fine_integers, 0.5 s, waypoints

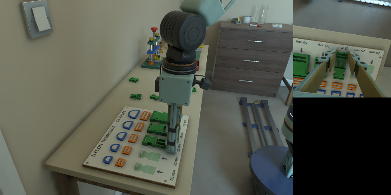R 674 611 38, 0 0 -100, -1 100 0, 40. Camera 605 1147 484, 24 -84 -48, -96 -28 1
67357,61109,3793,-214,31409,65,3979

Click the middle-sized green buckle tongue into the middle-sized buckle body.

70400,61113,3738,-213,31393,94,3175
